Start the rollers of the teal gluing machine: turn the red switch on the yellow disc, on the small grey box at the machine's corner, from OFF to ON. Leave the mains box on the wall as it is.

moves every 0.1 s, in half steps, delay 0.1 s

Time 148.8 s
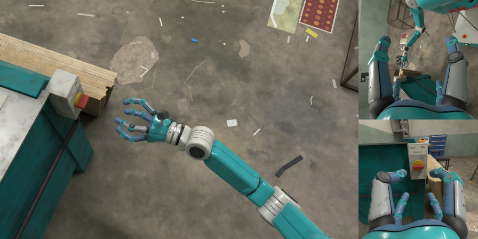C567 R481721345406499534523573564064t500461623i539500623m500539623r461500623e588746288 L477644206560559554554520418126t500573623i573500623m500427623r427500623e457658123

hold
hold
hold
hold
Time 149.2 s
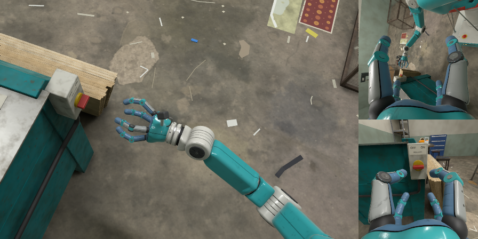C567 R481721345406499534523573564064t500461623i539500623m500539623r461500623e588746288 L477644206560559554554520418126t500573623i573500623m500427623r427500623e457658123

hold
hold
hold
hold
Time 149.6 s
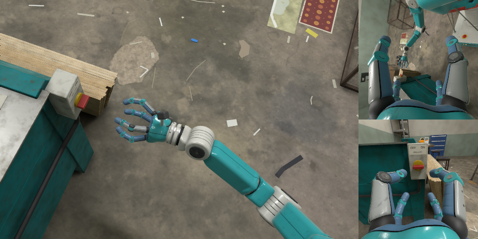C567 R481721345406499534523573564064t500461623i539500623m500539623r461500623e588746288 L477644206560559554554520418126t500573623i573500623m500427623r427500623e457658123

hold
hold
hold
hold
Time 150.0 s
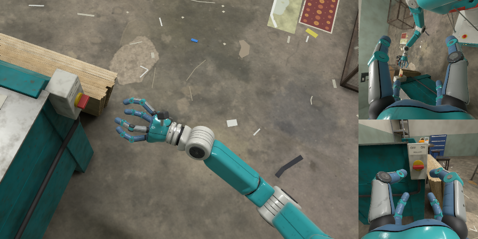C567 R481721345406499534523573564064t500461623i539500623m500539623r461500623e588746288 L477644206560559554554520418126t500573623i573500623m500427623r427500623e457658123

hold
hold
hold
hold
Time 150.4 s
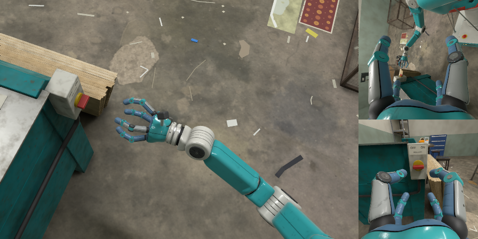C567 R481721345406499534523573564064t500461623i539500623m500539623r461500623e588746288 L477644206560559554554520418126t500573623i573500623m500427623r427500623e457658123

hold
hold
hold
hold
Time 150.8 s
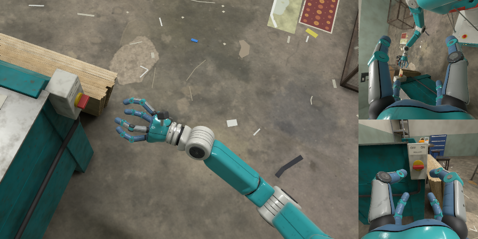C567 R481721345406499534523573564064t500461623i539500623m500539623r461500623e588746288 L477644206560559554554520418126t500573623i573500623m500427623r427500623e457658123

hold
hold
hold
hold
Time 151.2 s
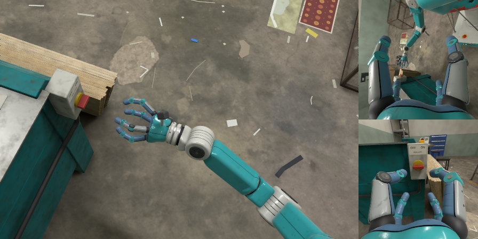C567 R481721345406499534523573564064t500461623i539500623m500539623r461500623e588746288 L477644206560559554554520418126t500573623i573500623m500427623r427500623e457658123

hold
hold
hold
hold
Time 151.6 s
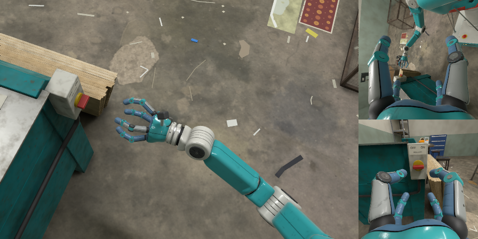C567 R481721345406499534523573564064t500461623i539500623m500539623r461500623e588746288 L477644206560559554554520418126t500573623i573500623m500427623r427500623e457658123

done
